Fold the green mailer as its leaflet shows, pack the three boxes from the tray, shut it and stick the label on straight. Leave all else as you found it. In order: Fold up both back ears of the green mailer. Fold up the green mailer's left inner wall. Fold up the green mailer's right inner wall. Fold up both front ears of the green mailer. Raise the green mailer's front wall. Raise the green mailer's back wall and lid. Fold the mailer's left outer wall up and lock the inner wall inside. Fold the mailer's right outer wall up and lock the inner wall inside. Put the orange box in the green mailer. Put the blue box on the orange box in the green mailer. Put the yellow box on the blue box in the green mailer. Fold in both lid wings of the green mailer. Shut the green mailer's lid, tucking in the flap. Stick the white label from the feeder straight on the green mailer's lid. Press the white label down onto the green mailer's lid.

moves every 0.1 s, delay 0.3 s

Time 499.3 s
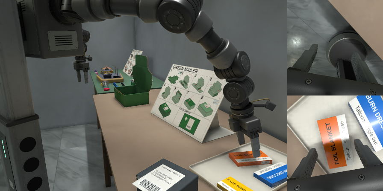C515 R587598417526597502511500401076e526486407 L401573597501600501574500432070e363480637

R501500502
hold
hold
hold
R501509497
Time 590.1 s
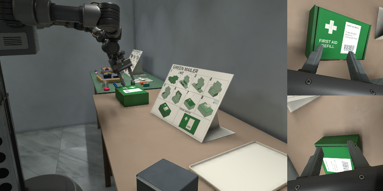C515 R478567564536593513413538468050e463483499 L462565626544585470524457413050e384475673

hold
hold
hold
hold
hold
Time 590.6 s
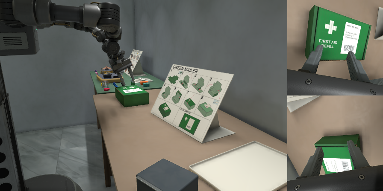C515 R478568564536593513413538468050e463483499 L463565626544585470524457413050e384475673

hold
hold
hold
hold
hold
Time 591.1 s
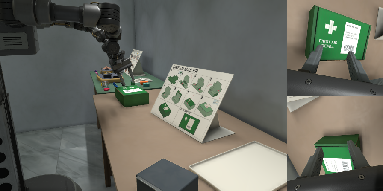C515 R478568564536593513413538468050e463483499 L463565626544585470524457413050e384475673

done
